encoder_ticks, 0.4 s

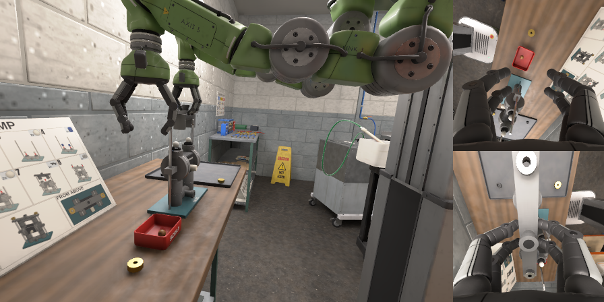R joints 0 26 68 18 121 146 -57, 620 -199 299, 0 0 -100, -100 4 0, 23, tips 18 -20 145, 18 20 146, -18 20 146, -18 -19 146. L joints 0 9 74 33 114 155 -46, 572 192 271, 0 -1 -100, 94 33 0, 60, tips 18 38 147, 18 -38 147, -18 -38 147, -18 37 146. Torso joints 840. Base. Camera 334 649 318, 14 -97 -18, -99 -15 6
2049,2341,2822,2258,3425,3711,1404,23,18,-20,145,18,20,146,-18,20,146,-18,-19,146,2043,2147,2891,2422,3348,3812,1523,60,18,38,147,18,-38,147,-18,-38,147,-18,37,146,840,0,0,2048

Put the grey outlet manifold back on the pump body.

1926,2391,2773,2258,3424,3716,1522,8,18,5,133,18,-17,126,-18,-16,127,-18,17,126,2079,2103,2856,2461,3425,3716,2079,59,18,38,147,18,-38,147,-18,-38,147,-18,37,146,836,0,0,2048
